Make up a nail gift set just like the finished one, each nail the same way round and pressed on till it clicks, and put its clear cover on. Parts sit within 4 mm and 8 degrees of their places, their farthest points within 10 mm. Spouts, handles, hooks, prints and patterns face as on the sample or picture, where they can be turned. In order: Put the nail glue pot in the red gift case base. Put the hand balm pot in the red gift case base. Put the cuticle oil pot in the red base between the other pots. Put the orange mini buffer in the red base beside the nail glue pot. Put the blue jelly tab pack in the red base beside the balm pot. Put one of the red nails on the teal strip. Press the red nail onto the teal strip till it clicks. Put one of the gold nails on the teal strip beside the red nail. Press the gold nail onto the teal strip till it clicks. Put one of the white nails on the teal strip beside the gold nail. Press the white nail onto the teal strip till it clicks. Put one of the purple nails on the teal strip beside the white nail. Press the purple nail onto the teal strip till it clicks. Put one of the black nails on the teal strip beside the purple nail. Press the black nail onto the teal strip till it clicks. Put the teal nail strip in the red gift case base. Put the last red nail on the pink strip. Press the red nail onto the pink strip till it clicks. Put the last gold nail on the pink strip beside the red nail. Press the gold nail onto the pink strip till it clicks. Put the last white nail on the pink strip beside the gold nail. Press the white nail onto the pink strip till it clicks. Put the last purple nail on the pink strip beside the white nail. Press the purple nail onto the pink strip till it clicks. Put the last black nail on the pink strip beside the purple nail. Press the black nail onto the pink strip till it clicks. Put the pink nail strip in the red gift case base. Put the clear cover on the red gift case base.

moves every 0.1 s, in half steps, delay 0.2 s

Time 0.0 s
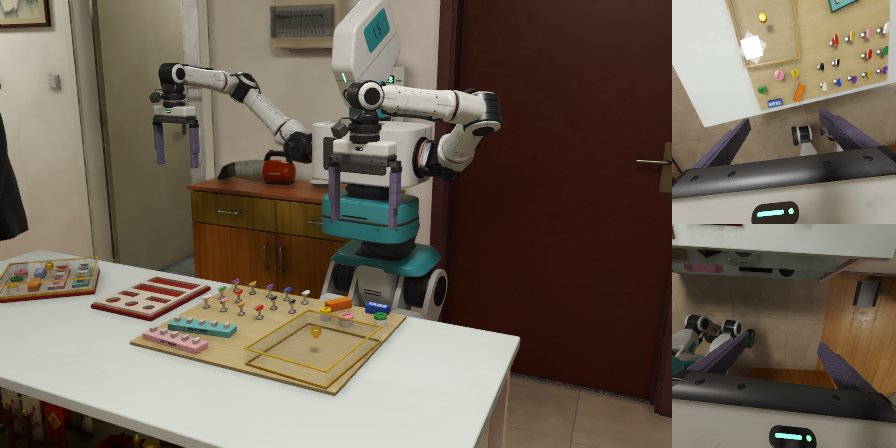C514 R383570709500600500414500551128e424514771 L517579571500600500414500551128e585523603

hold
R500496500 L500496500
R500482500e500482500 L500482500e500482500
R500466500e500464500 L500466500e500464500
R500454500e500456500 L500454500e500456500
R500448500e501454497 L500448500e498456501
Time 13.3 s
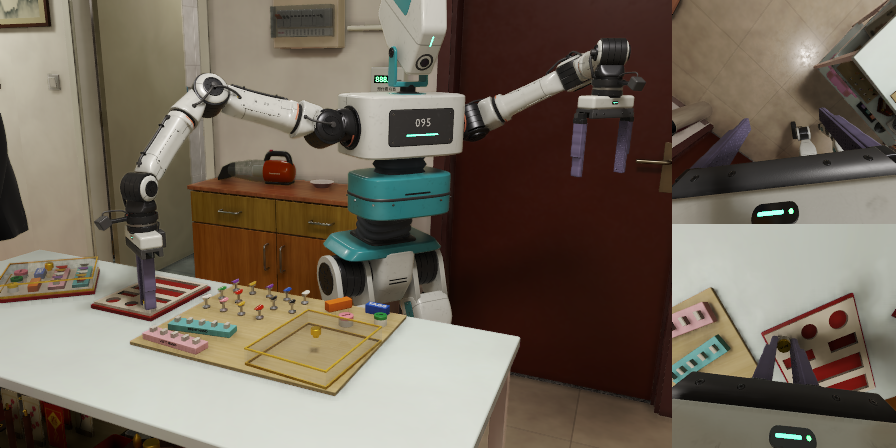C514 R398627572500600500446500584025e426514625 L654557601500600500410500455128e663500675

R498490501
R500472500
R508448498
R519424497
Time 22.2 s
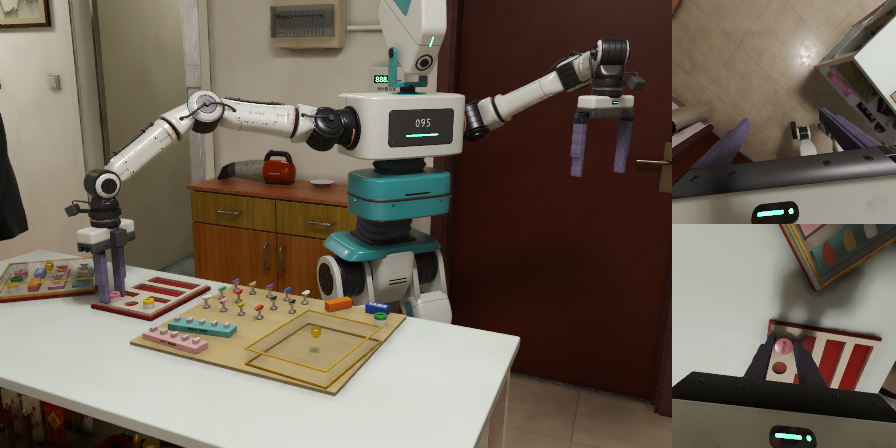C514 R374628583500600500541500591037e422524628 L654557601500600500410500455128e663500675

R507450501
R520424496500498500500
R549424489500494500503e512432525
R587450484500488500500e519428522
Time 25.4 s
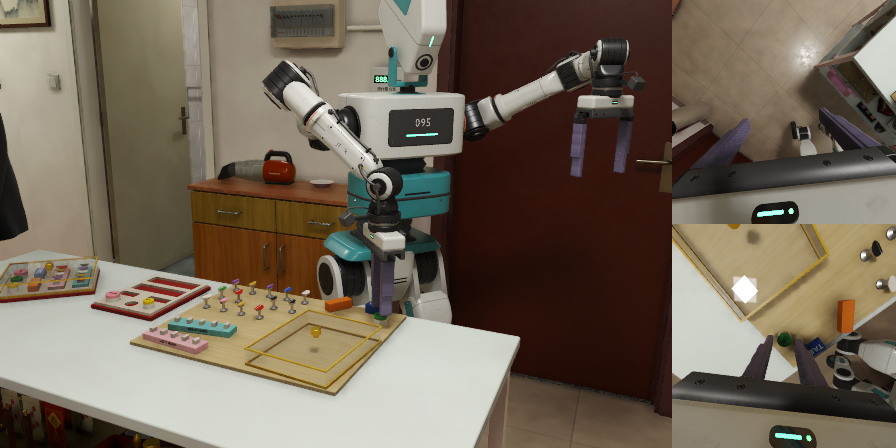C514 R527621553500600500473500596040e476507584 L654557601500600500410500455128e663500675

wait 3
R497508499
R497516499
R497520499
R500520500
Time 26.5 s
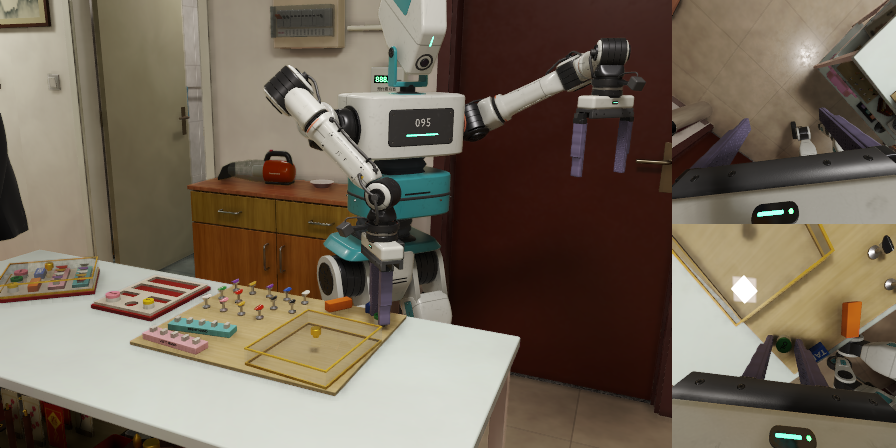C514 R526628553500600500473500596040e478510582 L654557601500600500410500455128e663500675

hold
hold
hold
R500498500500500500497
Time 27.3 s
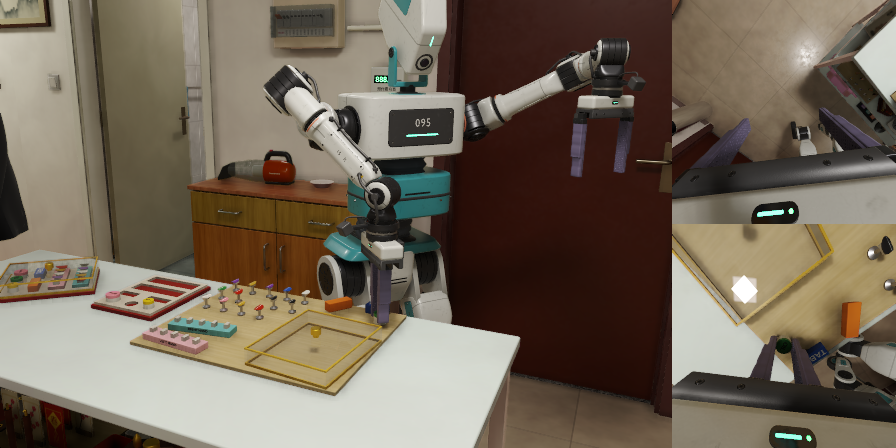C514 R526624553500600499472500596027e476508583 L654557601500600500410500455128e663500675

R448418509500470500500
R406446516503446501500
R383468519503434501500
R377480522501432502500
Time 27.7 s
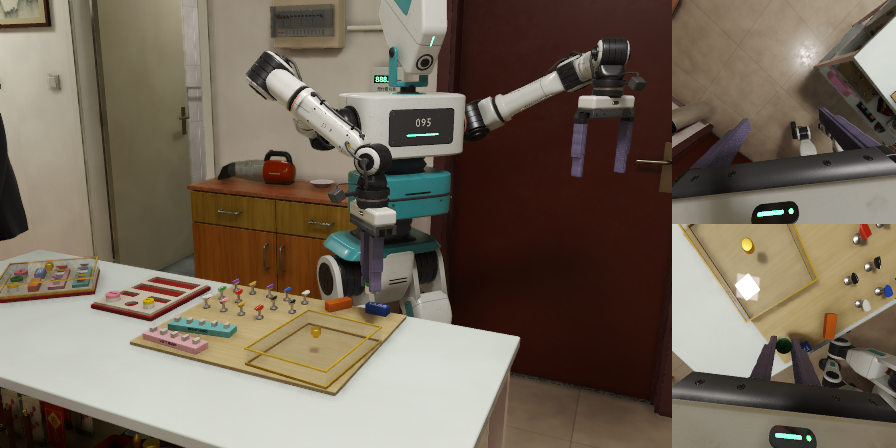C514 R515607555501600499453501588027e461503592 L654557601500600500410500455128e663500675

R384488521499436503500
R392492519501440502500
R413498516502452503500
R441502512502466503500
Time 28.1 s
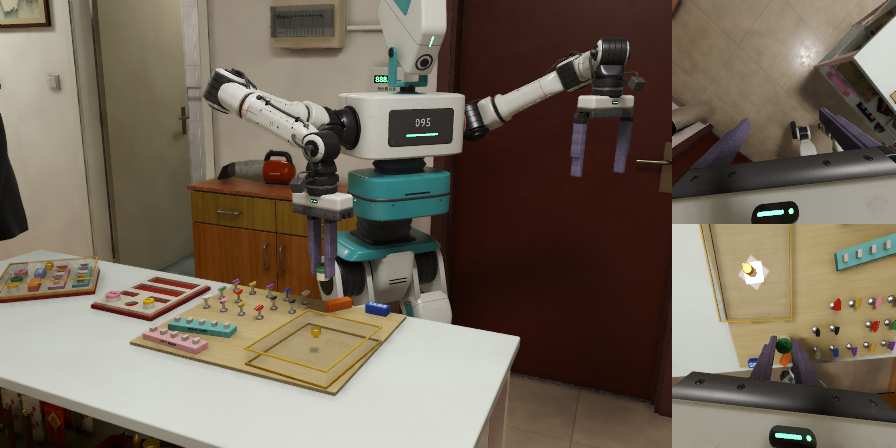C514 R488603559502600499415502552027e435516608 L654557601500600500410500455128e663500675

R458500507500476504500e467592527
R464500506499478503500e481640520
R463502507501480502500e494648522
R459502509502482503500
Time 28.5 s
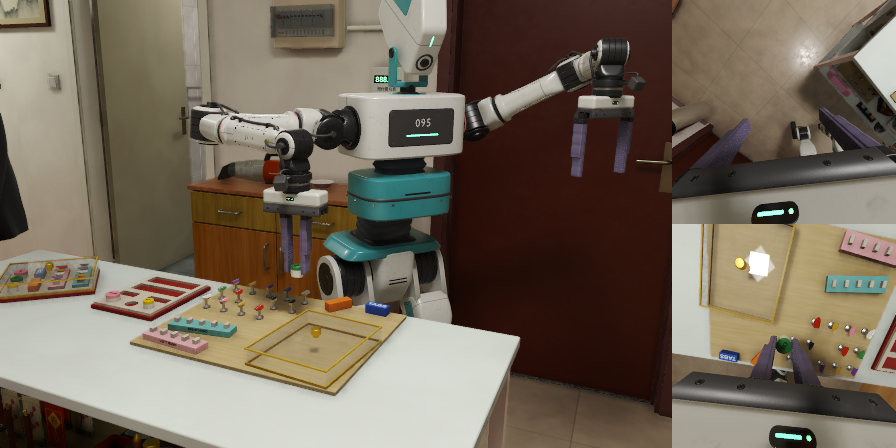C514 R481603561501600499407501536027e427540615 L654557601500600500410500455128e663501675

R459500509500482504500
R440500511499468503500
R404502517501446502500e489548554
R379502521501434502500e480520566
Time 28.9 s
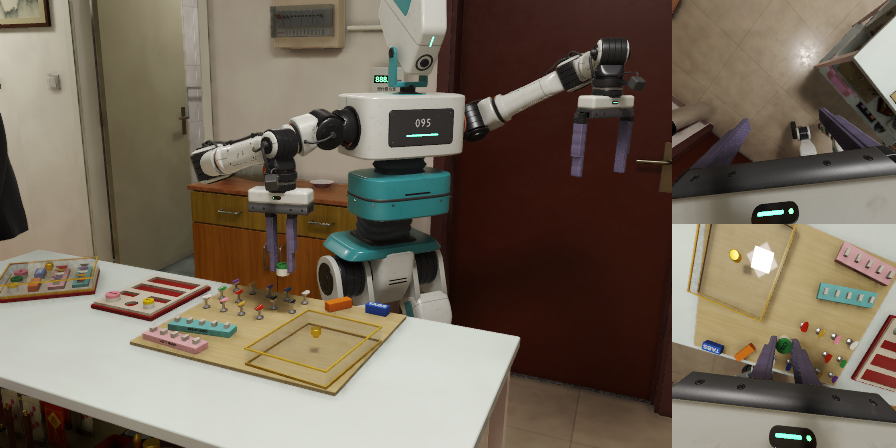C514 R471603562501600499402501518027e427558621 L654557601500600500410500455128e663500675

R373502522501432502500e474496569
R375504522501430502500e474480565
R376504521499430503500e481486556
R375506519499430503500e490498544
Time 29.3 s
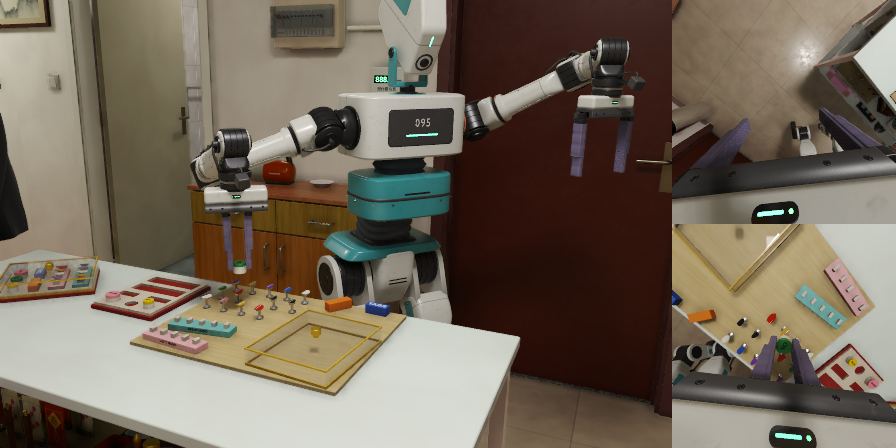C514 R441603568502600500408502462027e423560636 L654557601500600500410500455128e663500675

R374510520500430504500e494500535
R374512520500430504500
R376516521499430503500
R378522520499432503500
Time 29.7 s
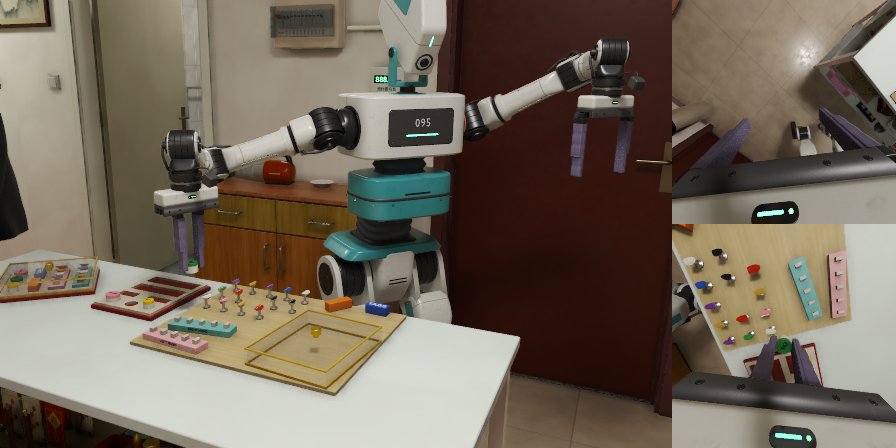C514 R417605572501600500435501424027e421559644 L654557601500600500410500455128e663500675

R378530520499432503500
R397546516499442503500
R423568510499458503500e505512493
R455570505499476503500e509526491
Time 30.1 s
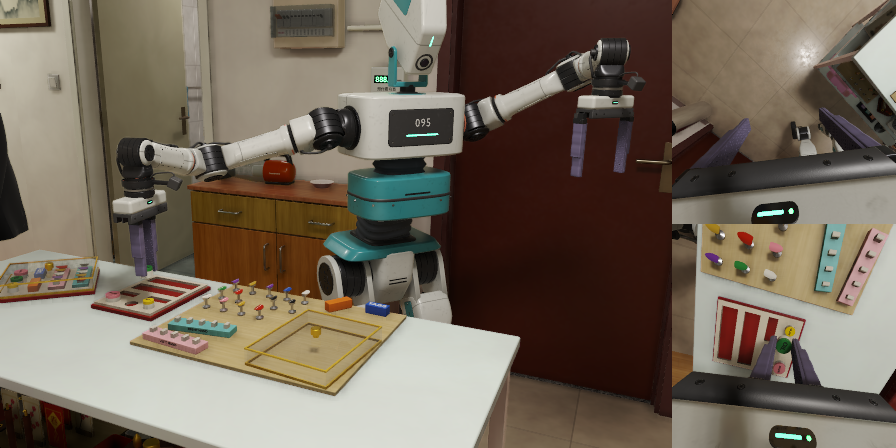C514 R392612577501600500478501403027e420557645 L654557601500600500410500455128e663500675

R482554501499490503500
R497532499
hold
hold
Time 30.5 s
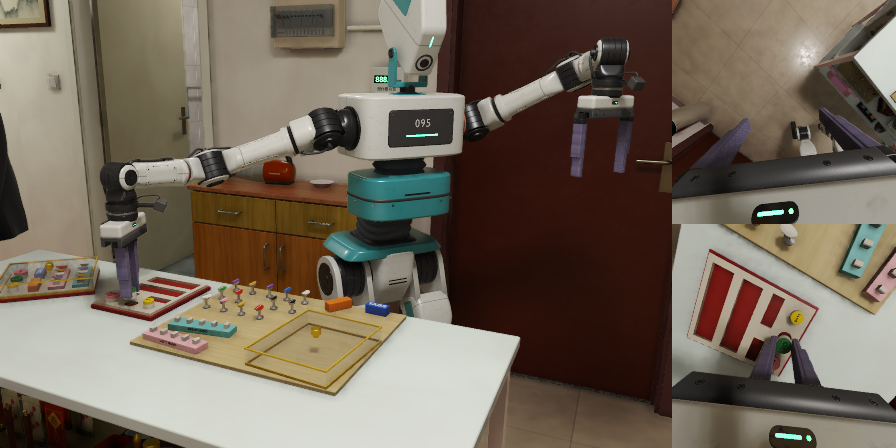C514 R387624577501600500489500401027e421561643 L654557601500600500410500455128e663501675

R499500498
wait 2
R502502499
R502506499
R502510499
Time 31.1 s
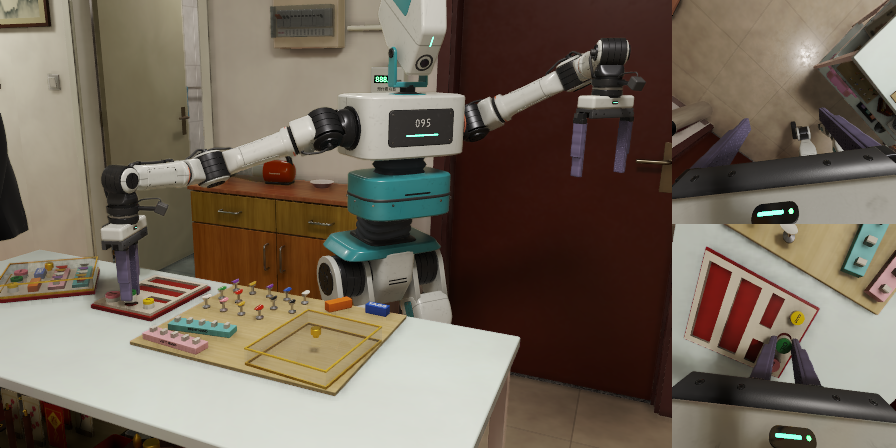C514 R387624577500600500489500401027e422561644 L654557601500600500410500455128e663501674

R500510500
R500510500
R500510500
R500508500
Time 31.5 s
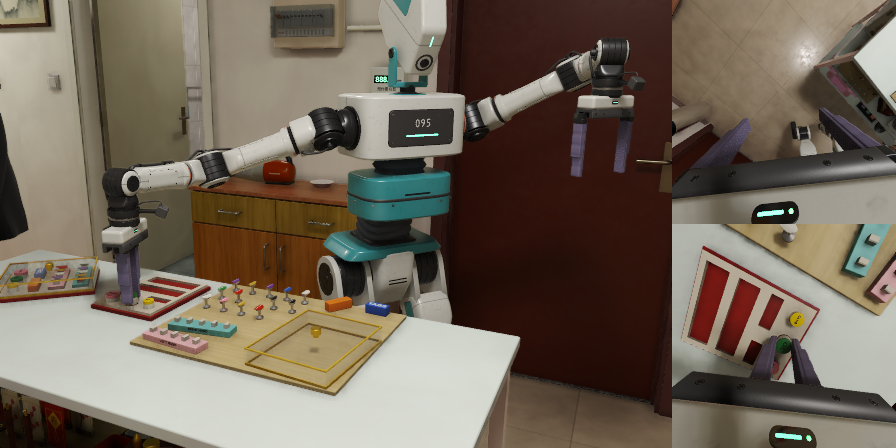C514 R387626577500600500489500401027e422562643 L654557601500600500410500455128e663501674

R500506500
hold
hold
R500502500500500500506
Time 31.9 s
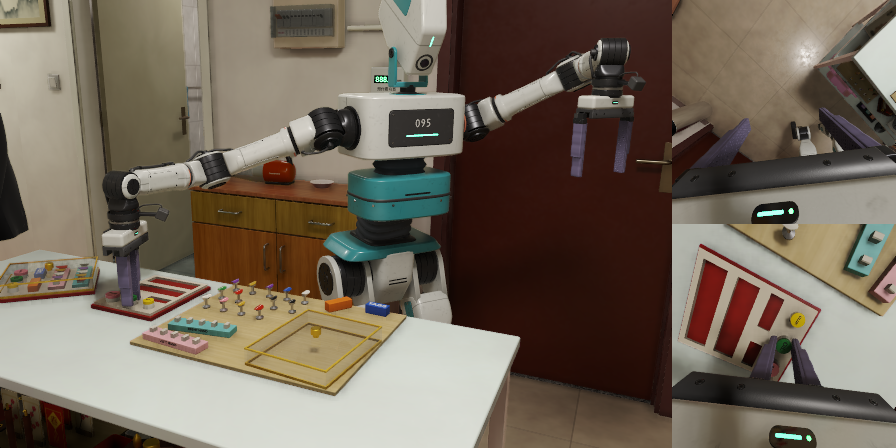C514 R387627577500600500489500401027e422562643 L654557601500600500410500455128e663501674

hold
hold
R500502500
hold
R500490500
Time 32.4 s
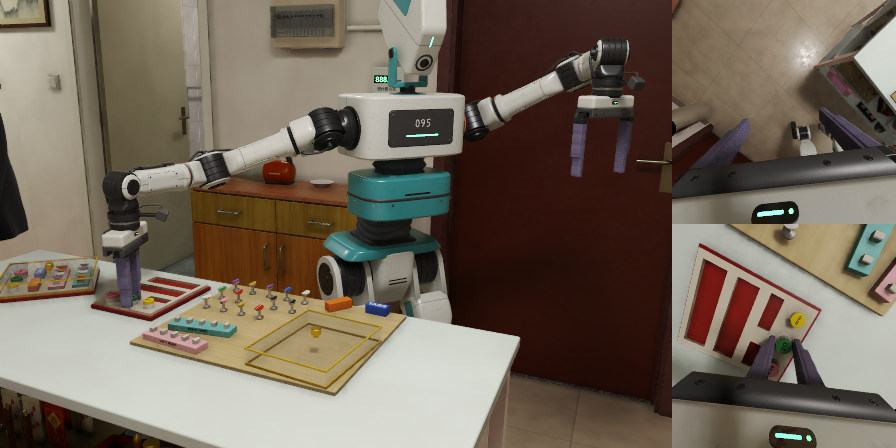C514 R387628577500600500489500401033e422562643 L654557601500600500410500455128e663501675

R500474500
R504446500
R513418499500498500500
R546420500500492500500
R587442500500486500500
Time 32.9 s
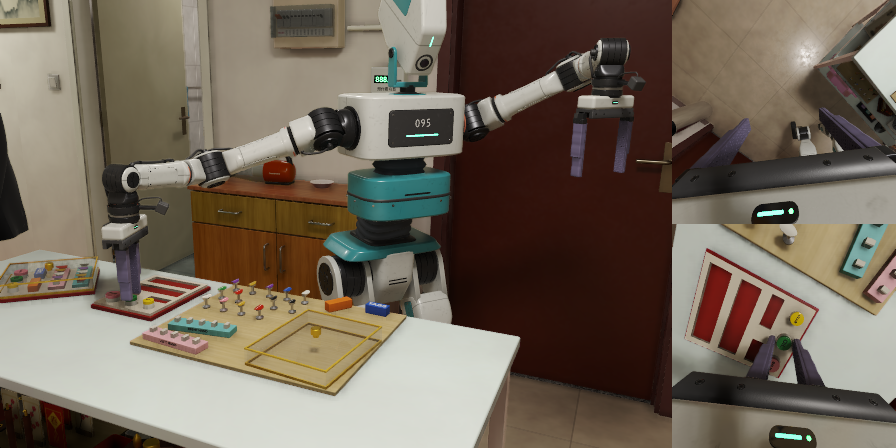C514 R388619577500600500489500401033e421560644 L653557601500600500410500455128e663501674

R612464500502482499500
R621476499502482499500e502508512
R624486497501480497500
R625492499501480497500
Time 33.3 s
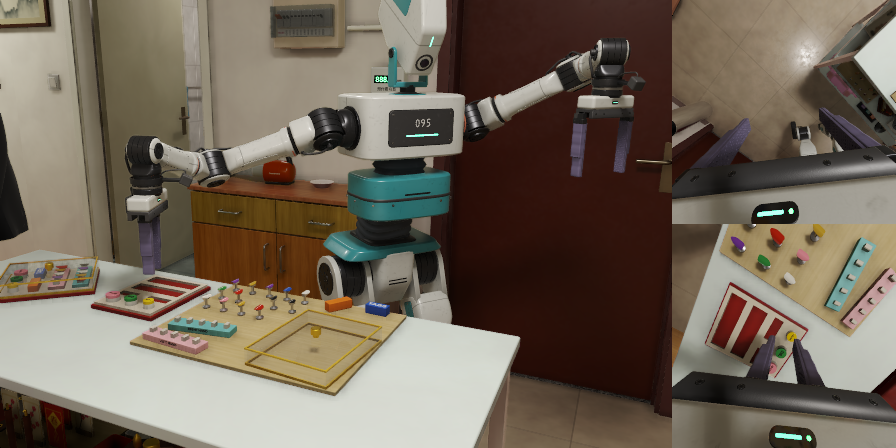C514 R407607577499600499500499400033e421562648 L654557601500600500410500455128e663500674

R627494498501480497500
R628496500503480496500
R628500500503480496500
R627502498501480497500e498478460
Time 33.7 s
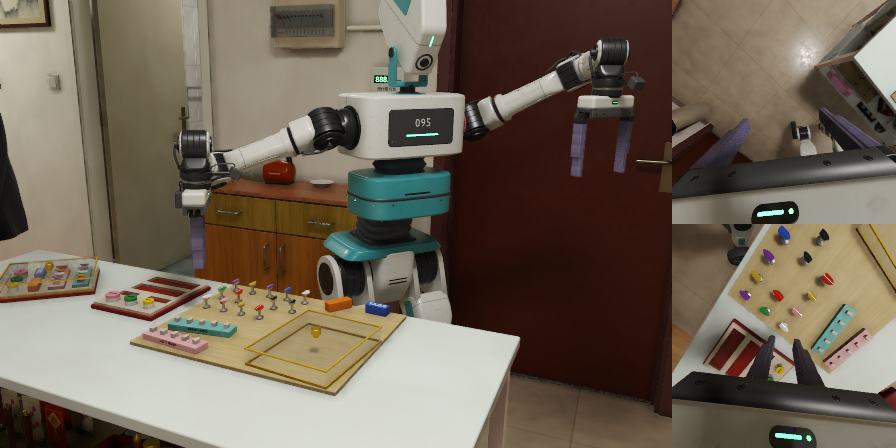C514 R434604576499600499515499401033e422563645 L654557601500600500410500455128e663500674

R627504498501480497500e498468451
R627506498501480497500e501460440
R629508497500480496500e505446431
R629512497500480496500
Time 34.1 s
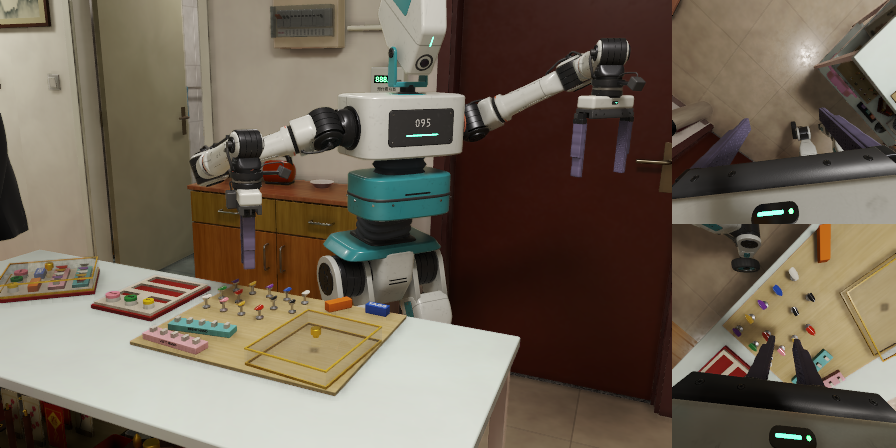C514 R461605576498600500530500404033e422556634 L654557601500600500410500455128e663501674

R627518498501480497500
R624522497501482497500
R609538499501484497500
R588556502500486496500
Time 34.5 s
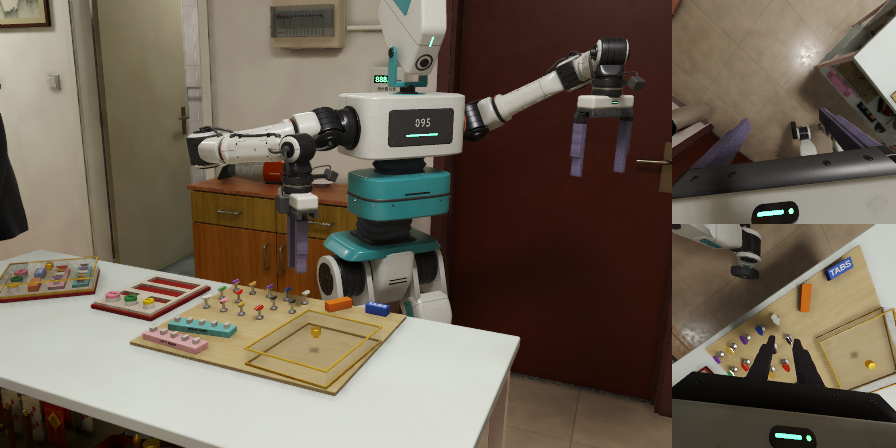C514 R488608575498600500544500410033e428536613 L653557601500600500410500455128e663500675

R556560501500492496500e556450444
R525550500e535468469
R506532499e514488488
Re502498499
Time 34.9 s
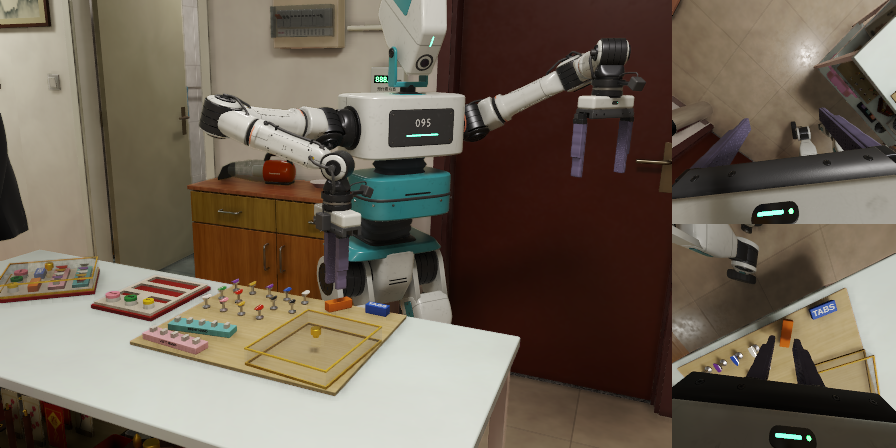C514 R504620575499600500551500414033e440522600 L654557601500600500410500455128e663501675

hold
R500500500
hold
R500506500
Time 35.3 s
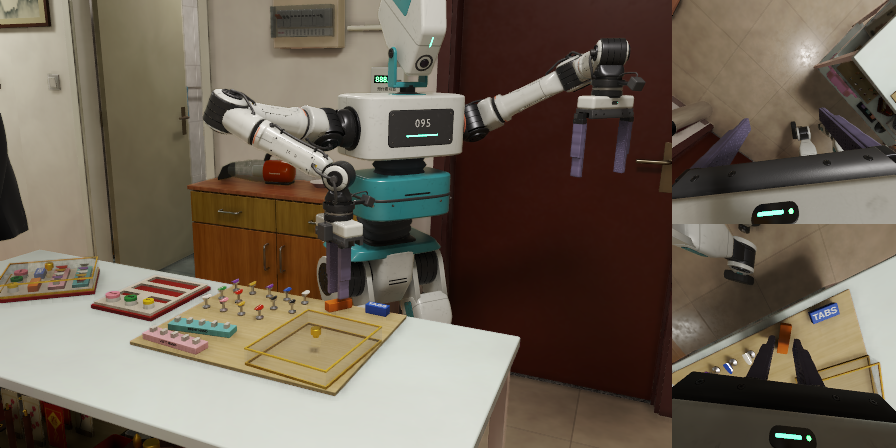C514 R504621575500600500551500414033e441522599 L654557601500600500410500455128e663501675

R500512500500498500500
R500518500
R500522500
R500522500e515490490
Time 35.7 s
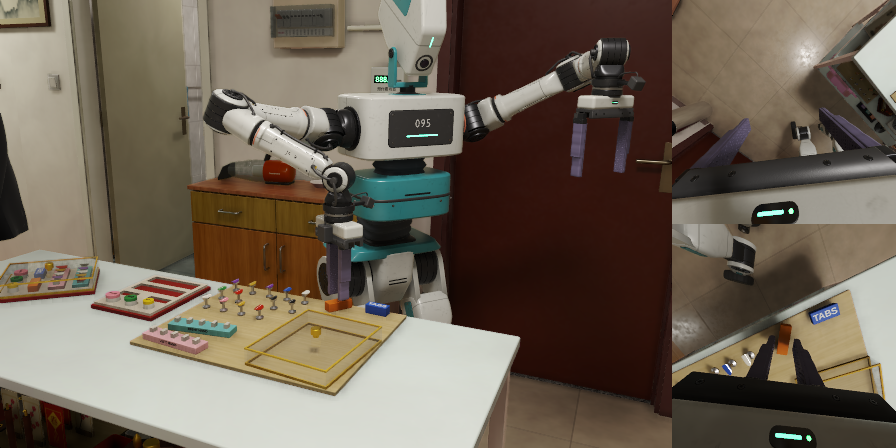C514 R504623575500600500552500414033e441522599 L654557601500600500410500455128e663501674

R500518500500500500485e517486489
R500510500e508492493
Re503496498
hold
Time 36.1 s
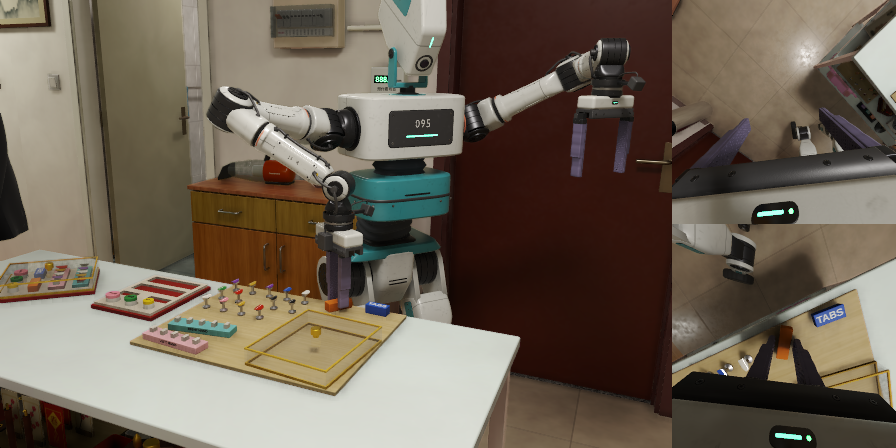C514 R504627575500600500552500414031e444520596 L654557601500600500410500456128e663500674

hold
R500492500
R500474500
R498444501
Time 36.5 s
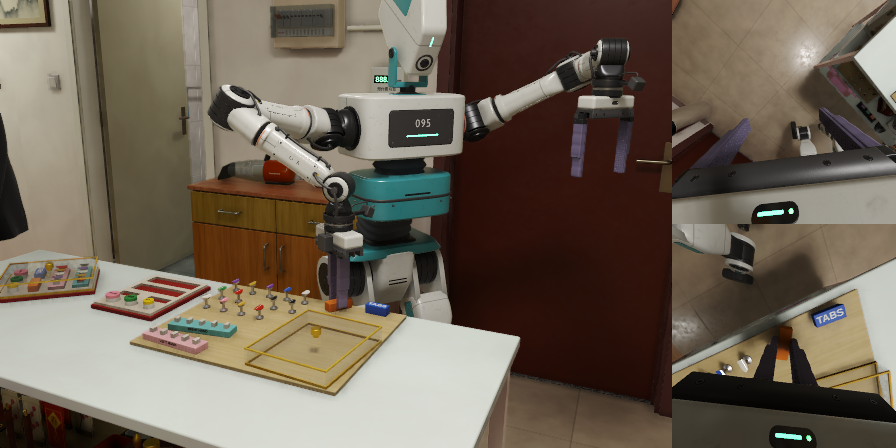C514 R504627575500600500552500414021e444520597 L654557601500600500410500455128e663501674

R494414501500502500500
R471418502500508500500
R437446503501516502500
R421468505503522501500
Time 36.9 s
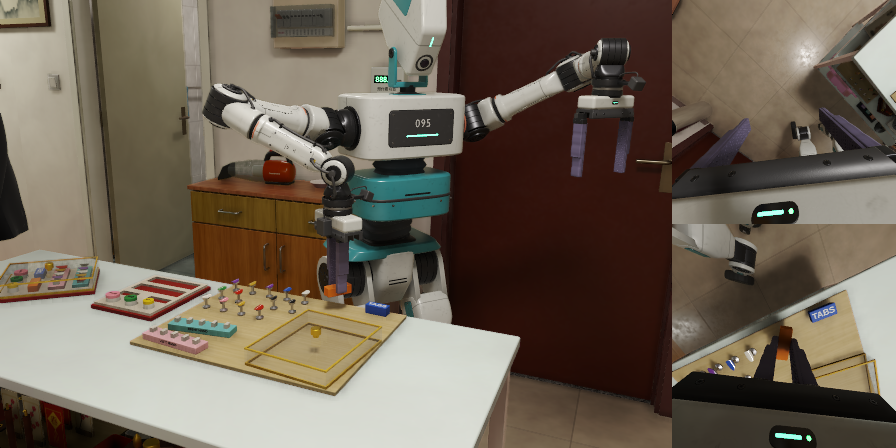C514 R503613575501600499550499414021e436521605 L654557601500600500410500455128e663501674

R413482507501524502500e452662582
R400488510499526503500e476632584
R385492511502530503500e484590587
R377496509502532503500e485548584
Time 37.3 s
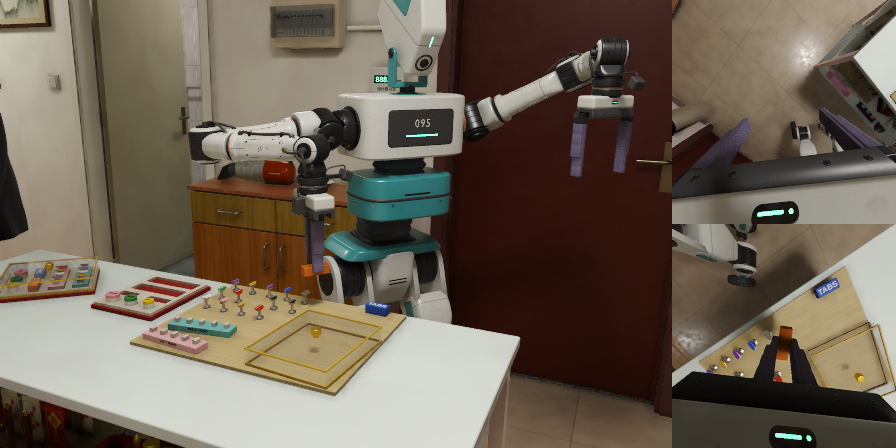C514 R486607577502600499536499407021e424553624 L653557601500600500410500455128e663501675

R371500510500534504500e488532582
R369500511500536504500e495532574
R369502511502536503500e496518564
R369506511502534503500e494500556
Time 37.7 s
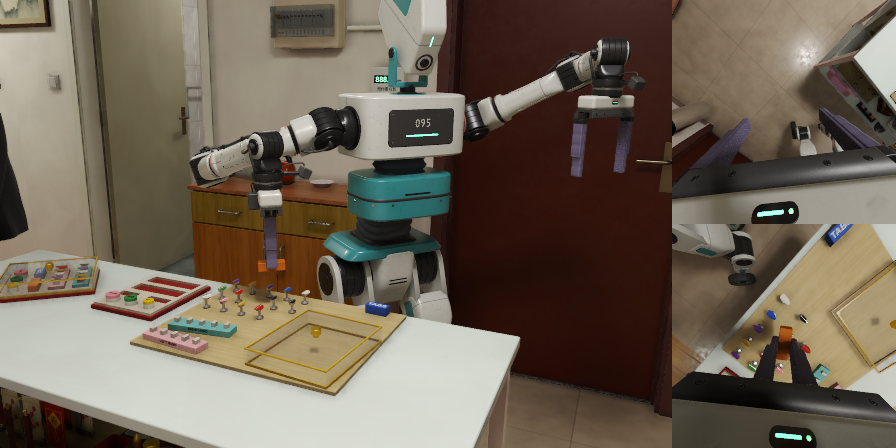C514 R460605579502600499512499401021e422563642 L654557601500600500410500455128e663501674

R371510510500534504500e496498546
R370514508500534504500
R371520507499534503500
R374526508499534503500
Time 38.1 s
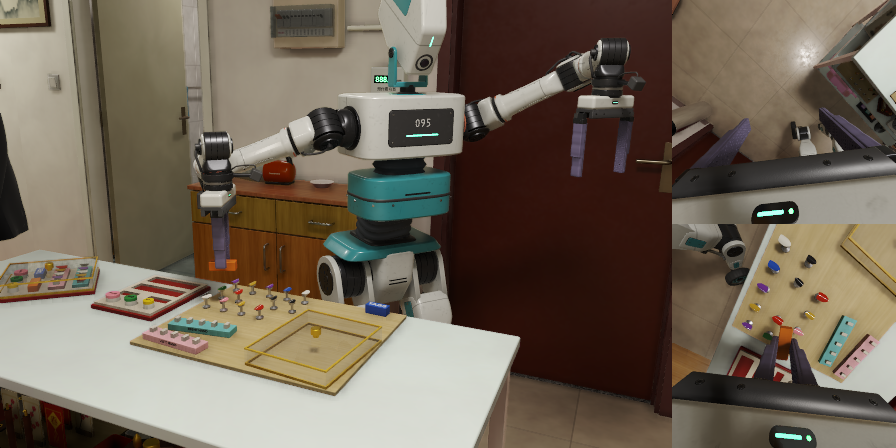C514 R429607581501600500484500401021e422564652 L654557601500600500410500455128e663501675

R382538510499532503500
R399556508500526504500
R428562506500518504500
R464552502
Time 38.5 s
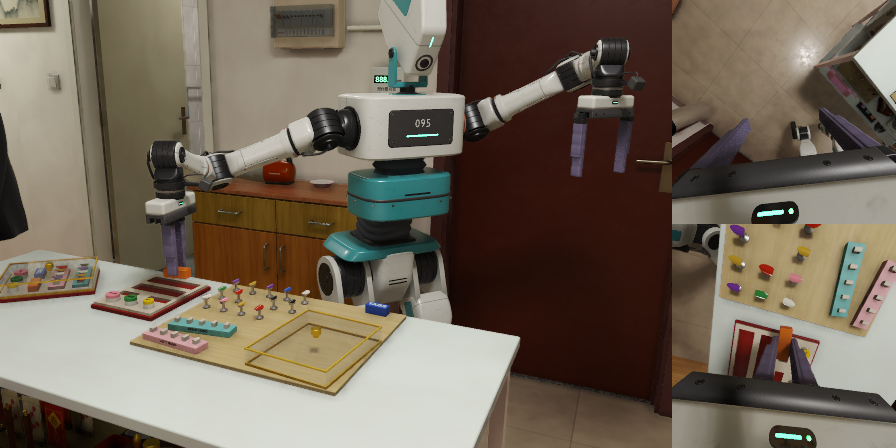C514 R407614583502600500464500407021e422565654 L654557601500600500410500455128e663501675

R488534500
R496516500
R498504501500502500500
hold
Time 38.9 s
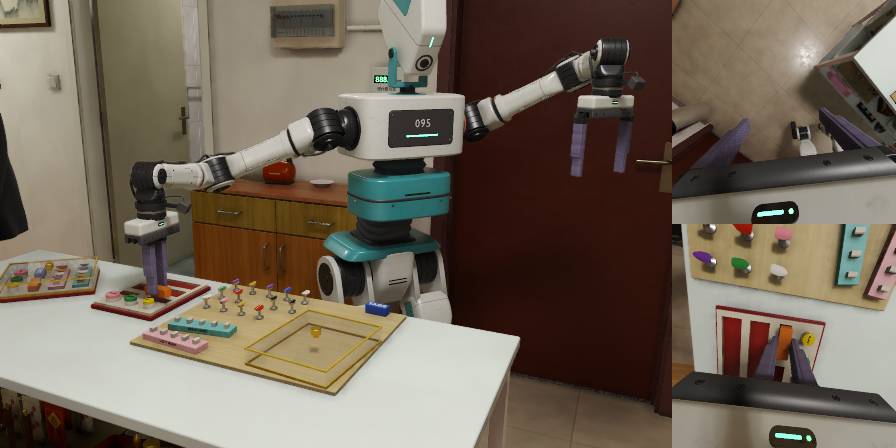C514 R400624583500600500459500409021e423567654 L654557601500600500410500455128e663501675

hold
R500504500
R500508500
R500510500
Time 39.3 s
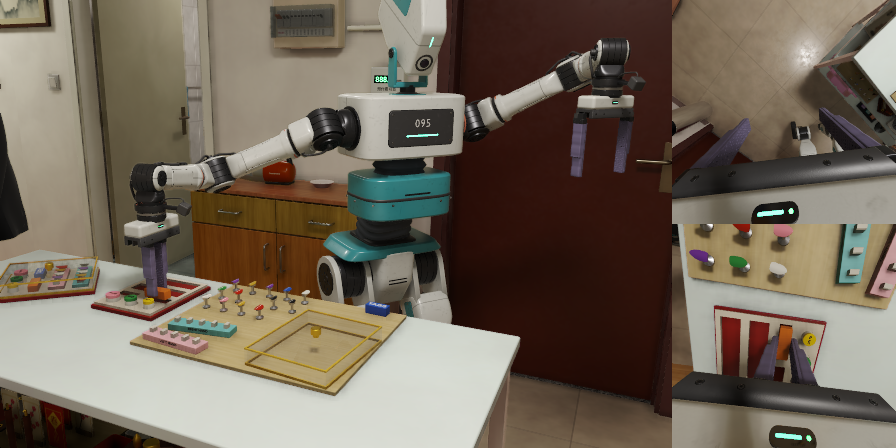C514 R400624583500600500458500409021e423567654 L654557601500600500410500455128e663501675

R500512500
R501512502
R501510502
hold
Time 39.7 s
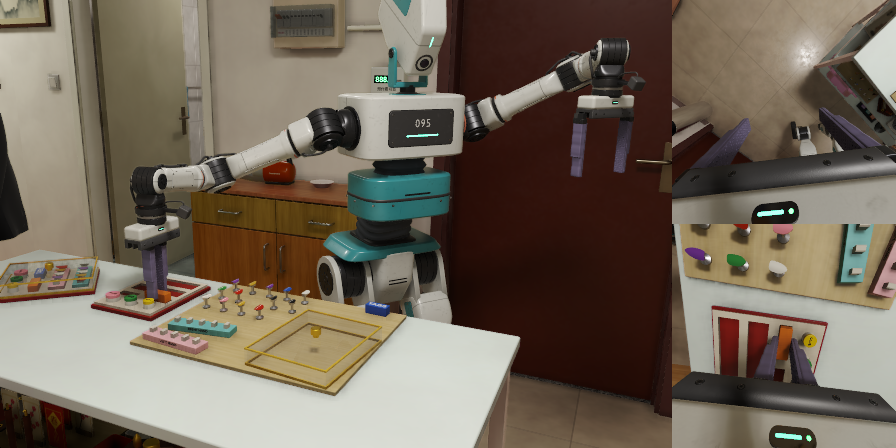C514 R400627583500600500458500409021e423568655 L654557601500600500410500455128e663501674

hold
hold
R499502498500500500510
R499502498500500500506
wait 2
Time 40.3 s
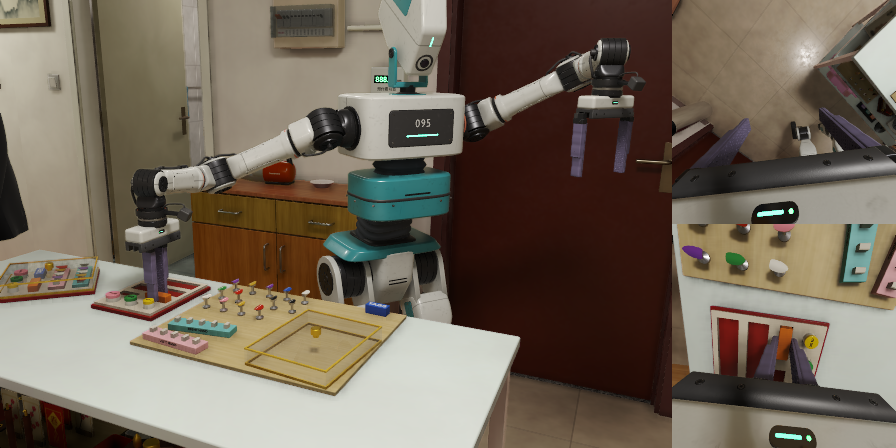C514 R400627584500600500458500409021e423568654 L654557601500600500410500455128e663501674

hold
hold
R500490500
R500476500
R507450501
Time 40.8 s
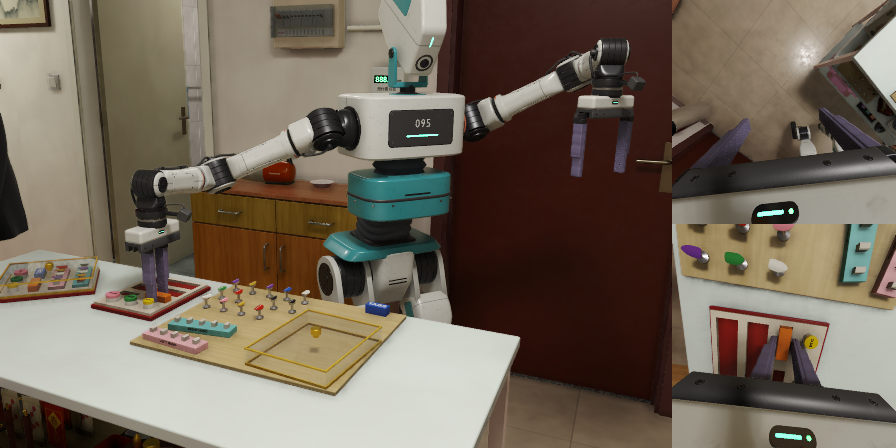C514 R400627583500600500458500409027e423568654 L654557601500600500410500455128e663501675

R520424498
R549424493500502500507
R588448490
R614472487
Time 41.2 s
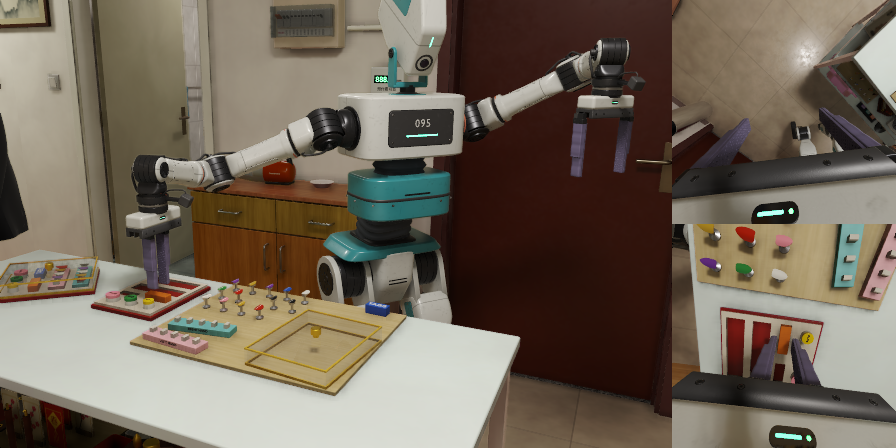C514 R403614583500600499458499409027e422565654 L654557601500600500410500455128e663501674

R623484487502502499500
R626490485e495484478
R626494485501502497500e492474470
R627498486e496480459
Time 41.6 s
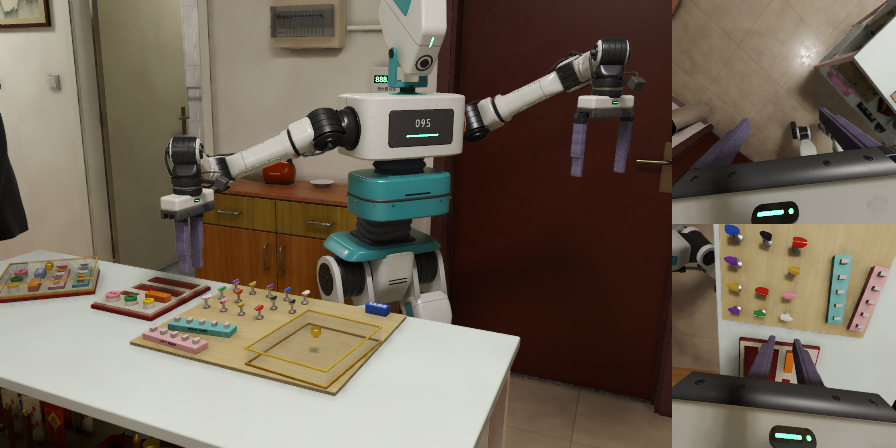C514 R428608580499600500456499410034e422565650 L654557601500600500410500455128e663501674

R627500486501502497500e499480445
R627502486e499468436
R628502484
R628506484500502496500
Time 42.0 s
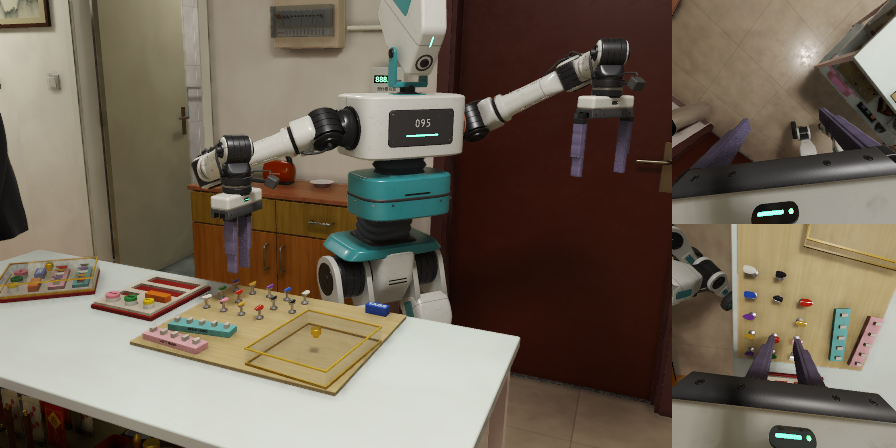C514 R455607577499600500455499411034e422559639 L654557601500600500410500455128e663500674

R628508484
R626508485499502498500
R626510485499502498500
R625516486
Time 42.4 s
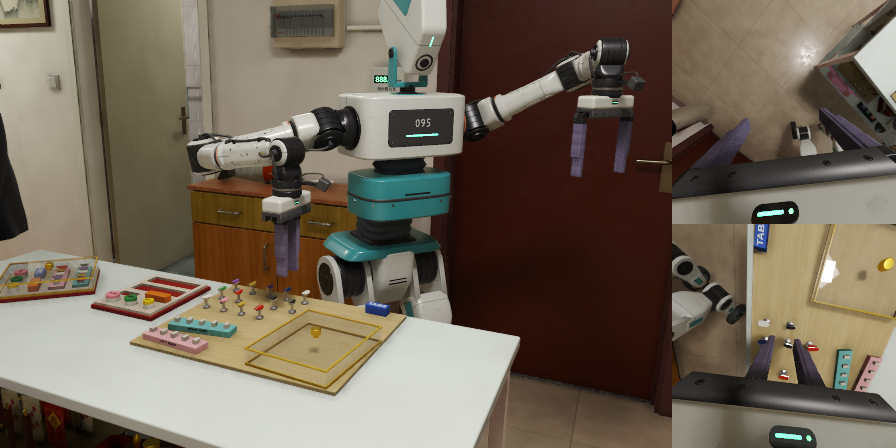C514 R483609574499600500454500411034e426540617 L653557601500600500410500455128e663500674

R624522484500504496500
R622530485e621422410
R614538487e636434424
R587540488e615456448
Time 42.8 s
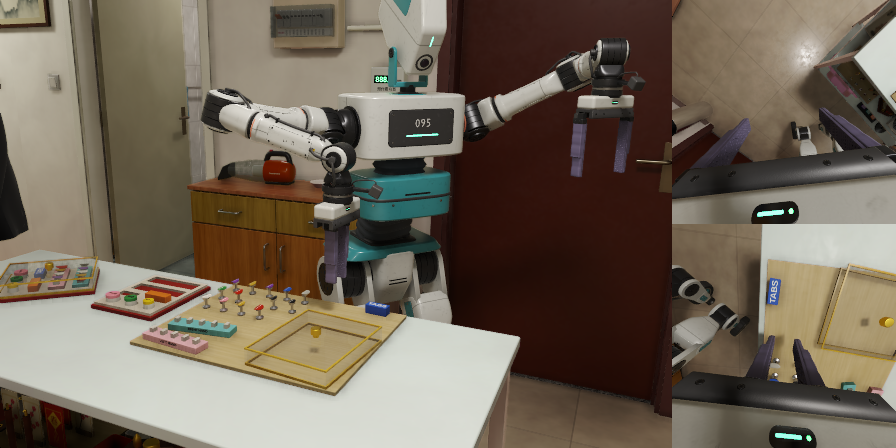C514 R513613570498600500453499412034e449515594 L654557601500600500410500455128e663500675

R551536490
R522528495
hold
R503502498
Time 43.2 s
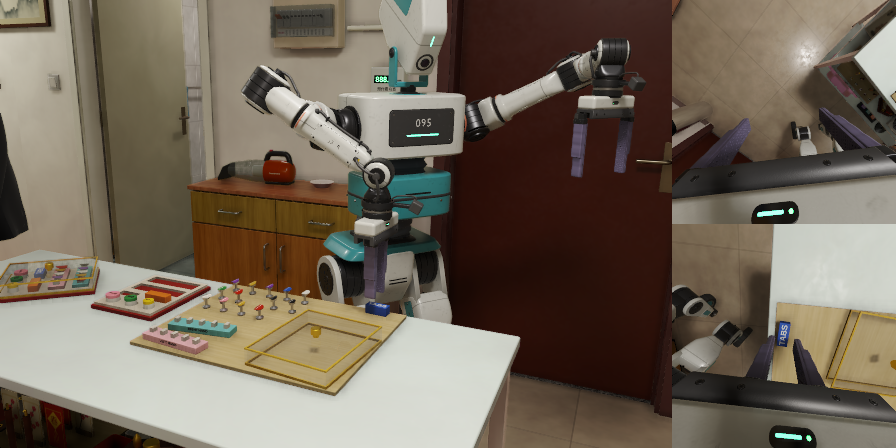C514 R525621569499600500452500412034e467510586 L654557601500600500410500455128e663500675

hold
hold
hold
R500508500
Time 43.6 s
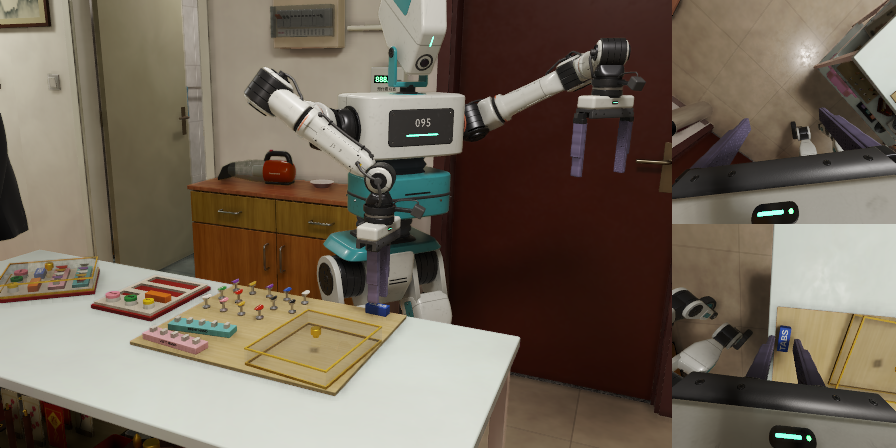C514 R526621569500600500452500412034e467511586 L654557601500600500410500455128e663500675

R500516500
R498522501
R500522500500502500500
R500520500
R499516498500500500485
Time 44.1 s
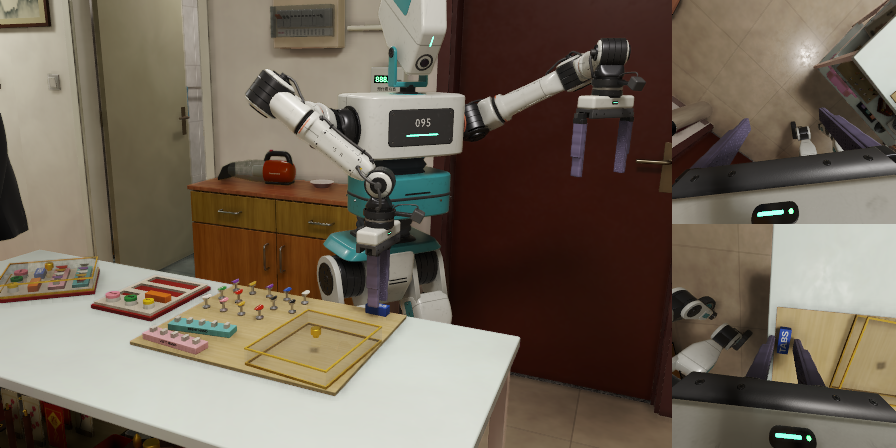C514 R526626569500600500452500412034e468512584 L654557601500600500410500455128e663500675

hold
hold
hold
hold
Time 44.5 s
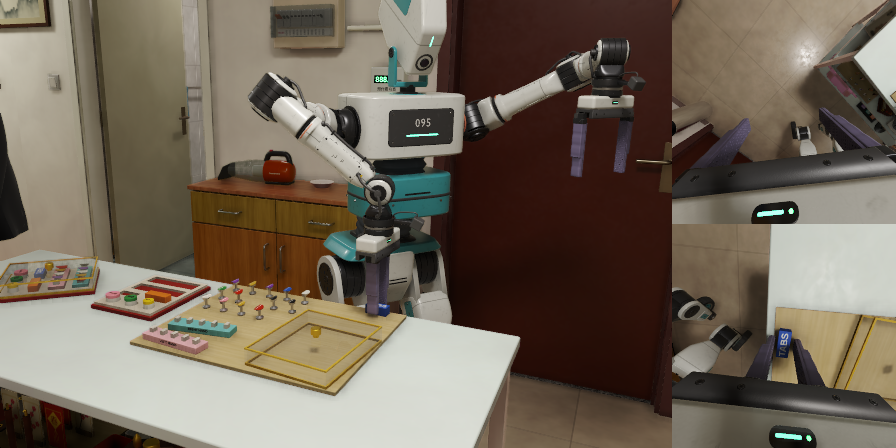C514 R526628569500600500452500412034e469513584 L654557601500600500410500455128e663500675

hold
R500498500
R500484500
R500464500
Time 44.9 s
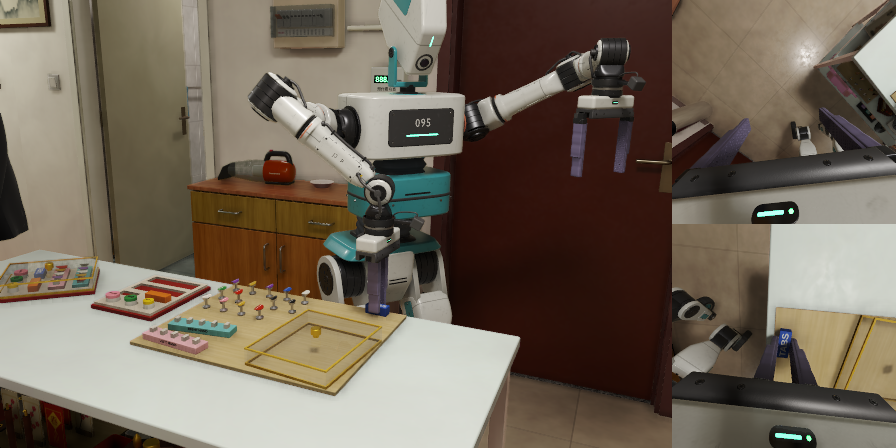C514 R526627569500600500452500412020e469513584 L654557601500600500410500455128e663500675

R497432502500502500500
R484410504500510500500
R442424507500534500500
R399454515501560502500
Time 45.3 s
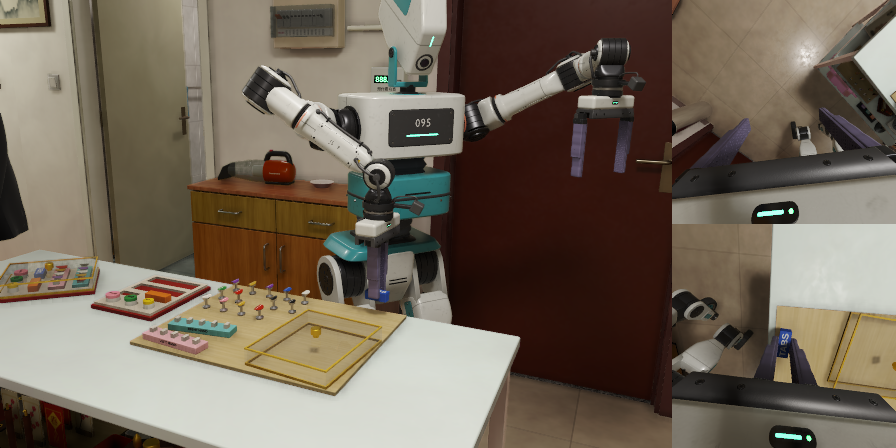C514 R523611569501600499446499416020e462508589 L654557601500600500410500455128e663500674

R380476519501572502500
R381486520501570502500
R407494517501556502500e404596574
R438500512501538502500e436606554
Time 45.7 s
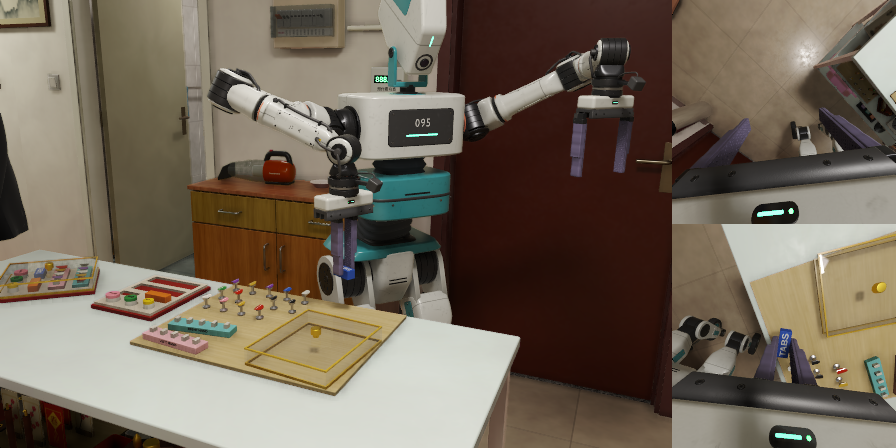C514 R501606573501600499415500448020e437516606 L653557601500600500410500455128e663500674

R450502509502530503500e459632541
R454500507502528503500e477648540
R450500509501528502500e495622540
R433500512502540503500
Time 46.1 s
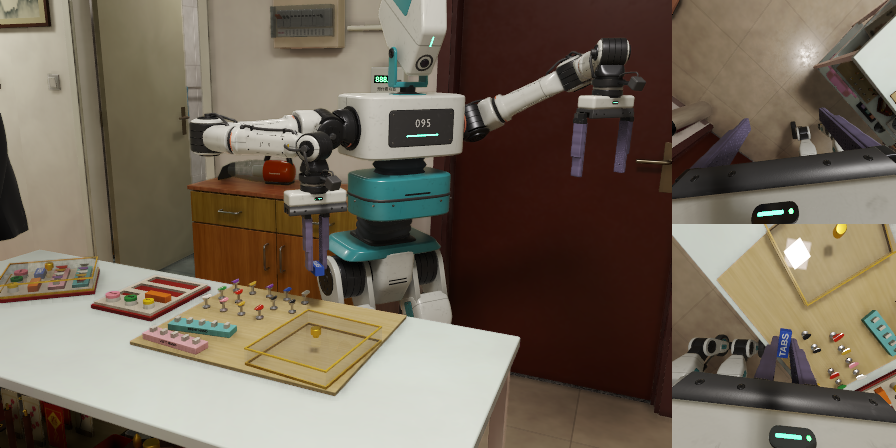C514 R490606574501600499404501470020e427546617 L654557601500600500410500455128e663500675

R406500516502558503500e493590575
R383502519501570502500e486556590
R371502523502576503500e479518594
R368502523502576503500e477492591
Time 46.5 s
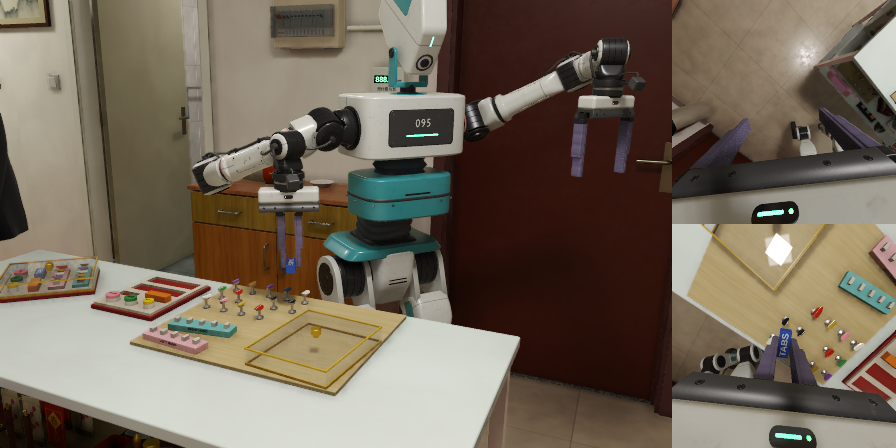C514 R468605578502600500401502517020e425565632 L653557601500600500410500455128e663501675

R369502520500576504500e485492579
R369504520500578504500e496508564
R372506521502578503500e504516548
R372508521502576503500e505514538
